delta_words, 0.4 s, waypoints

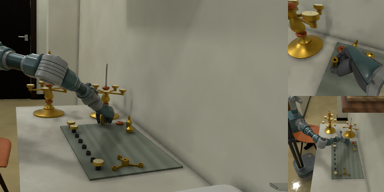R -177 466 1528, -19 86 46, 92 0 39, 12, tips 15 26 125, 15 63 126, 6 43 74, -10 40 66, -21 39 59. Base. Camera 495, 1 20 98, 100 -7 0

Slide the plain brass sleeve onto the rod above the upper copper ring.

R cw 1 close 12t500512497i502488496m500500499r500500500l500500499 B500500500
